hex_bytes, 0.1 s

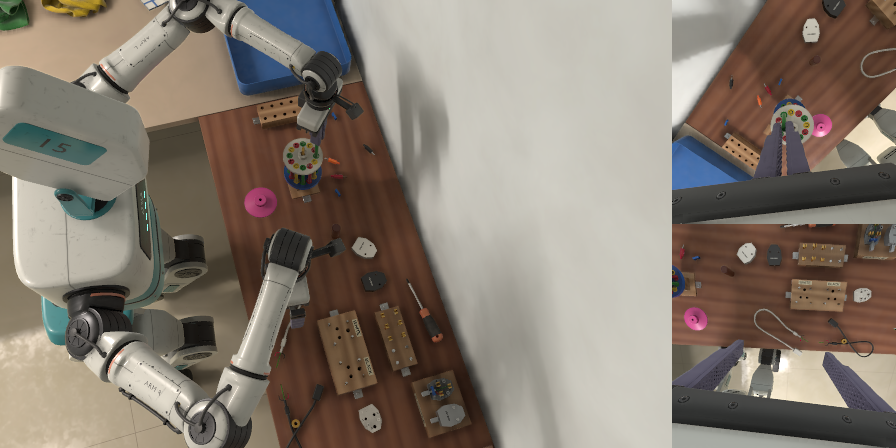R -16 1203 315, 0 100 0, 19 0 -98, 128. L 34 1254 696, 0 100 0, -43 0 -90, 7. Base. Camera 1514, 6 93 36, 100 -6 0

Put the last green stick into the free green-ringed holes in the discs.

8008008008008008000008017FE89C800800800FFD800800800
